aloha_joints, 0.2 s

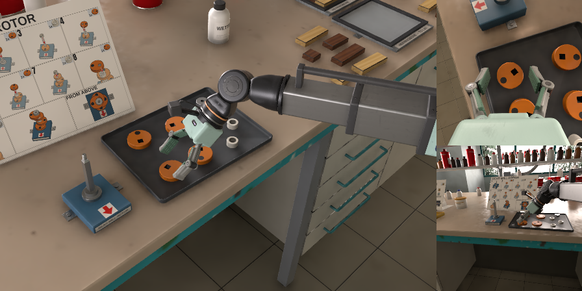R joints 64 86 116 116 33 -58 125, 490 -673 938, 63 -23 -75, -34 -94 0, 76. Torso joints 669. Base. Camera 994 -50 1746, -53 -50 -69, -72 70 4
[1.124, 1.498, 0.116, 0.116, 0.582, -1.016, 2.174, 0.79, 0.669, 0.000, 0.000, 0.000]

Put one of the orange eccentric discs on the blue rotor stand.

[1.124, 1.479, 0.116, 0.116, 0.586, -1.000, 2.163, 0.79, 0.669, 0.000, 0.000, 0.000]
